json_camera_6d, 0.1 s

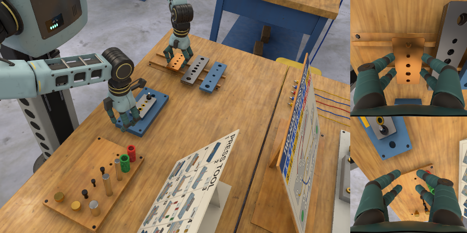R -162 14 882, -6 67 74, 71 56 -44, 30, tips 19 -23 131, 19 23 131, -19 23 131, -19 -22 131. L 12 -245 1239, -7 67 74, 90 36 -23, 49, tips 19 32 130, 19 -33 131, -19 -33 131, -19 32 131. Camera 803, 7 -66 -74
{"right": {"position": [-0.162, 0.014, 0.882], "rotation": [0.706, -0.494, 0.507, 0.705, 0.556, -0.440], "gripper": 0.030, "thumb": [0.019, -0.023, 0.131], "index": [0.019, 0.023, 0.131], "middle": [-0.019, 0.023, 0.131], "ring": [-0.019, -0.022, 0.131]}, "left": {"position": [0.012, -0.245, 1.239], "rotation": [0.425, -0.653, 0.627, 0.902, 0.362, -0.234], "gripper": 0.049, "thumb": [0.019, 0.032, 0.130], "index": [0.019, -0.033, 0.131], "middle": [-0.019, -0.033, 0.131], "ring": [-0.019, 0.032, 0.131]}}

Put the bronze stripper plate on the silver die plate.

{"right": {"position": [-0.174, 0.055, 0.823], "rotation": [0.689, -0.502, 0.524, 0.722, 0.545, -0.427], "gripper": 0.031, "thumb": [0.019, -0.023, 0.131], "index": [0.019, 0.023, 0.131], "middle": [-0.019, 0.022, 0.131], "ring": [-0.019, -0.022, 0.131]}, "left": {"position": [-0.007, -0.229, 1.194], "rotation": [0.426, -0.654, 0.626, 0.902, 0.363, -0.234], "gripper": 0.034, "thumb": [0.019, 0.002, 0.120], "index": [0.019, 0.011, 0.112], "middle": [-0.019, 0.012, 0.111], "ring": [-0.019, -0.012, 0.111]}}
